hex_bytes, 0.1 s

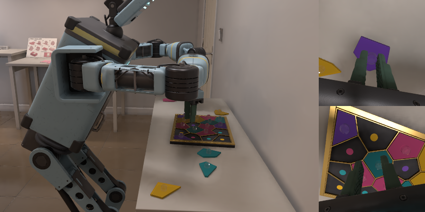R 130 394 1146, 0 100 0, -43 0 90, 31. L 189 394 1522, 0 100 1, -30 -1 95, 16. Base. Camera 472, 1 29 96, 100 -2 0

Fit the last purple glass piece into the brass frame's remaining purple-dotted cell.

81472A7FF7FD7FC87CB8B88A6D57FE7FA7FE7D0FFF800800800
